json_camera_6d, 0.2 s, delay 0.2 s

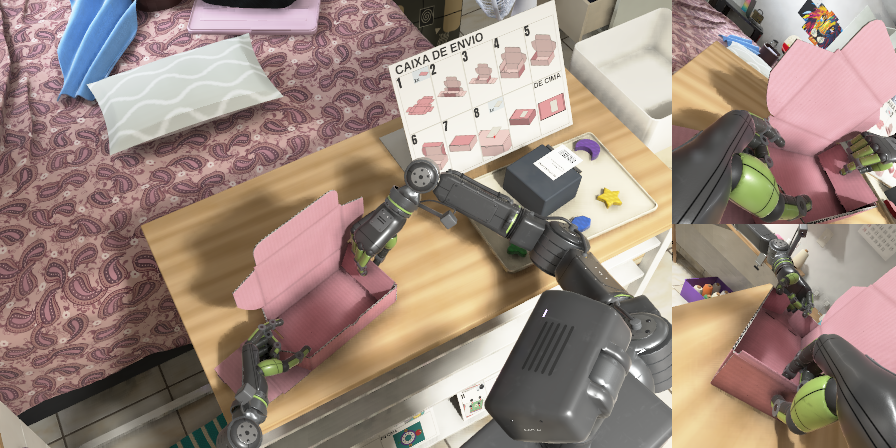R 70 89 1529, -14 69 71, -76 39 -53, 3, tips 15 36 122, 16 63 124, 7 44 66, -10 42 59, -21 41 54. L -87 217 1429, 75 -43 50, 65 59 -48, 43, tips 19 -7 125, 16 -87 125, 5 -44 74, -10 -40 66, -21 -39 59. Base. Camera 1347, -5 -58 -81
{"right": {"position": [0.070, 0.089, 1.529], "rotation": [0.638, 0.614, -0.465, -0.757, 0.386, -0.527], "gripper": 0.003, "thumb": [0.015, 0.036, 0.122], "index": [0.016, 0.063, 0.124], "middle": [0.007, 0.044, 0.066], "ring": [-0.010, 0.042, 0.059], "little": [-0.021, 0.041, 0.054]}, "left": {"position": [-0.087, 0.217, 1.429], "rotation": [0.088, -0.683, -0.725, 0.651, 0.590, -0.477], "gripper": 0.043, "thumb": [0.019, -0.007, 0.125], "index": [0.016, -0.087, 0.125], "middle": [0.005, -0.044, 0.074], "ring": [-0.010, -0.040, 0.066], "little": [-0.021, -0.039, 0.059]}, "base": [0.000, 0.000, 0.000]}

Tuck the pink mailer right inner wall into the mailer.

{"right": {"position": [0.069, 0.103, 1.543], "rotation": [0.638, 0.608, -0.472, -0.759, 0.390, -0.522], "gripper": 0.000, "thumb": [0.015, 0.036, 0.123], "index": [0.016, 0.061, 0.124], "middle": [0.007, 0.045, 0.064], "ring": [-0.010, 0.043, 0.057], "little": [-0.021, 0.042, 0.051]}, "left": {"position": [-0.084, 0.223, 1.438], "rotation": [0.084, -0.689, -0.720, 0.647, 0.587, -0.486], "gripper": 0.048, "thumb": [0.007, -0.005, 0.124], "index": [0.013, -0.094, 0.125], "middle": [0.006, -0.044, 0.074], "ring": [-0.010, -0.040, 0.066], "little": [-0.021, -0.039, 0.059]}, "base": [0.000, 0.000, 0.000]}
